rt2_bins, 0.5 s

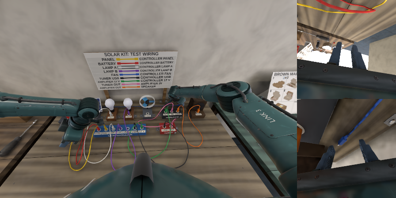R 659 -265 31, 39 -41 -83, 72 69 -1, 61. L 321 335 166, -18 68 -71, -97 -26 0, 25. Base. Camera 113 -4 568, 75 -3 -66, -5 -100 0

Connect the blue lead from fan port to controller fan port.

0 132 123 113 128 127 129 114 128 128 128 128 128 128 197 128 128 128
